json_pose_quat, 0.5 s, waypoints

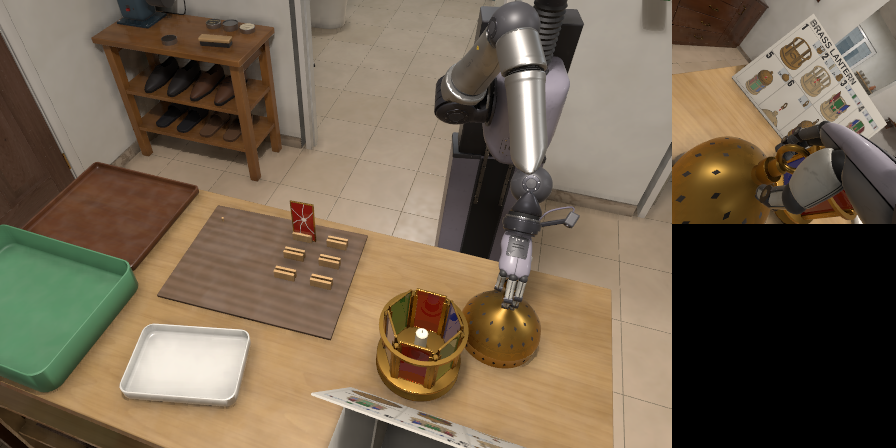R 553 -58 135, 10 -2 -99, 97 -20 10, 41, tips 12 13 104, 20 66 105, 5 66 105, -8 34 55. Base. Camera 1156 -276 893, -70 -12 -71, -14 99 -3
{"arm": {"position": [0.553, -0.058, 0.135], "rotation": [0.040, 0.774, 0.631, 0.033], "gripper": 0.041, "thumb": [0.012, 0.013, 0.104], "index": [0.020, 0.066, 0.105], "middle": [0.005, 0.066, 0.105], "ring": [-0.008, 0.034, 0.055]}, "base": [0.000, 0.000, 0.000]}

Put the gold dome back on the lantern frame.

{"arm": {"position": [0.553, -0.057, 0.128], "gripper": 0.031, "thumb": [0.012, 0.018, 0.104], "index": [0.020, 0.061, 0.105], "middle": [0.005, 0.061, 0.105]}, "base": [0.000, 0.001, 0.001]}
